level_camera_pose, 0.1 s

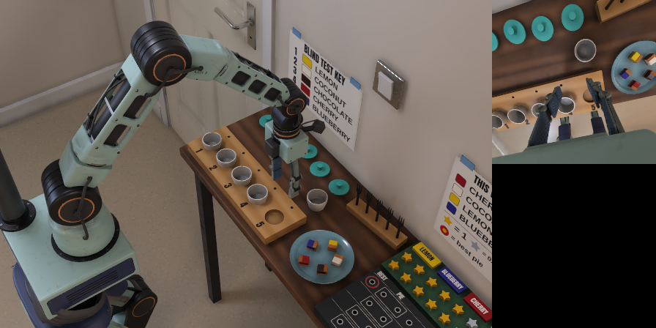R 72 1250 1075, 0 100 0, 55 0 -84, 60. Base. Camera 2164, -1 74 67, 100 2 0
R518812519500600500555500416060 B500500500

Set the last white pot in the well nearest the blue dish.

R529815518501600500555500416060
